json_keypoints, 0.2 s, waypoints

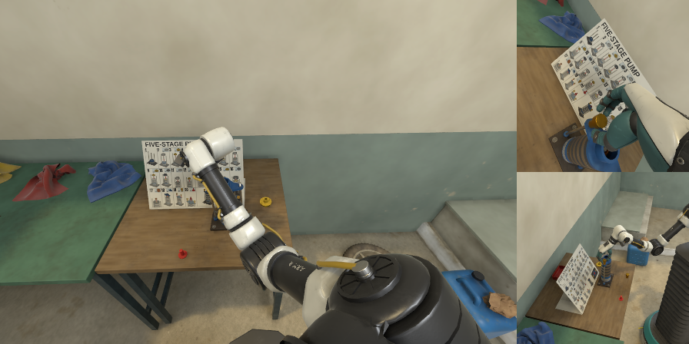R 590 -297 247, 0 1 -100, 99 -12 0, 31, tips 15 23 124, 24 70 125, 6 70 125, -10 40 63, -22 40 56. Base. Head -42 41. Camera 55 -60 756, 57 -50 -65, -67 -75 0
{"arm": {"points": [589.8, -297.6, 366.6, 564.9, -293.7, 246.5, 615.8, -299.9, 246.7], "thumb": [14.9, 23.5, 124.2], "index": [24.2, 69.8, 125.1], "middle": [6.3, 69.5, 124.6], "ring": [-9.9, 40.3, 62.6], "little": [-21.6, 39.5, 56.5]}, "base": [0.0, 0.0, 0.000], "head": [-0.728, 0.709]}

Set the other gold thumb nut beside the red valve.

{"arm": {"points": [591.4, -297.5, 365.4, 570.3, -281.8, 245.5, 611.7, -313.0, 245.4], "thumb": [15.0, 23.4, 124.2], "index": [24.2, 69.9, 125.1], "middle": [6.3, 70.1, 124.6], "ring": [-10.0, 40.2, 65.0], "little": [-21.2, 39.1, 59.3]}, "base": [0.0, -0.2, 0.000]}
